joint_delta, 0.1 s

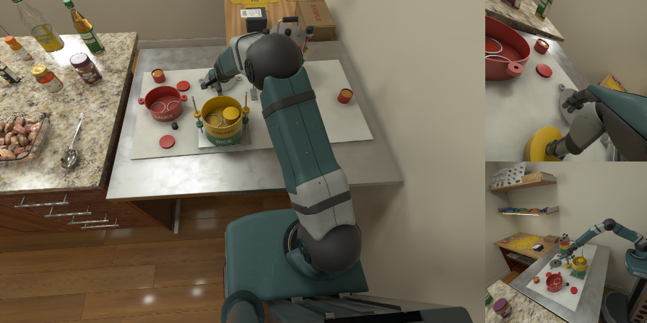R joints -18 53 81 10 0, 709 221 67, -1 0 -100, 95 30 -1, 69, tips 15 4 124, 24 88 126, 7 88 126. Torso joints 712. Base. Head -4 62. Camera 2 168 765, 47 -3 -88, -7 -100 0

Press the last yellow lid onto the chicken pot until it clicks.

R500515503479499496t500504500i500500500m500499500 T499 B500500500
